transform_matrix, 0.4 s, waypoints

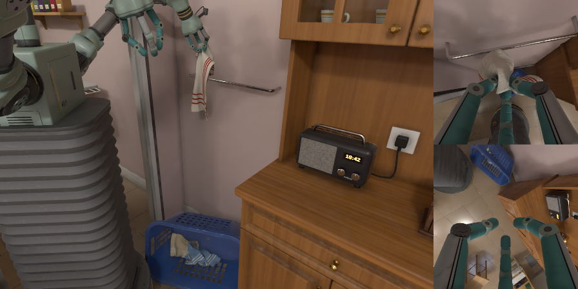R 410 -142 1320, 27 19 -94, 95 -22 23, 30, tips 0 -22 146, 20 11 146, -20 11 147. L 549 358 1270, 39 37 -84, 86 -47 19, 3, tips 0 11 147, 7 -5 147, -9 -4 147. Camera 531 -909 1400, 6 90 -43, 100 -7 0
right matrix: 0.161 0.948 0.275 0.410 0.957 -0.218 0.193 -0.142 0.243 0.232 -0.942 1.320; gripper: 0.030; thumb: 0.000 -0.022 0.146; index: 0.020 0.011 0.146; middle: -0.020 0.011 0.147
left matrix: 0.323 0.862 0.391 0.549 0.802 -0.469 0.370 0.358 0.502 0.194 -0.843 1.270; gripper: 0.003; thumb: 0.000 0.011 0.147; index: 0.007 -0.005 0.147; middle: -0.009 -0.004 0.147

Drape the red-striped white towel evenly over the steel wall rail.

right matrix: 0.153 0.950 0.273 0.410 0.959 -0.209 0.190 -0.142 0.238 0.233 -0.943 1.320; thumb: 0.000 -0.023 0.146
left matrix: 0.584 0.692 0.424 0.556 0.608 -0.719 0.336 0.355 0.538 0.062 -0.841 1.288; gripper: 0.016; thumb: 0.000 -0.010 0.135; index: -0.017 0.010 0.128; middle: 0.016 0.010 0.128
